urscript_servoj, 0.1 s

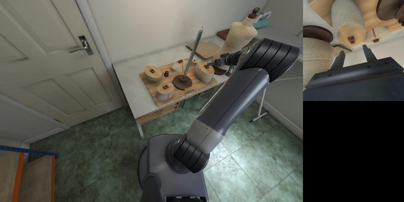R joints 38 47 64 49 52 -83, 640 -291 167, 67 23 -71, -32 95 0, 58. Torso joints 453. Base. Camera 9 152 664, 53 0 -85, 0 -100 0
servoj([0.6714, 0.8288, 1.1180, 0.8567, 0.9064, -1.4483])
rq_move(122)
set_torso([0.453])
set_base([0.000, 0.000, 0.0000])

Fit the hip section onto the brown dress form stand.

servoj([0.6428, 0.8871, 1.0974, 0.8755, 0.8572, -1.4556])
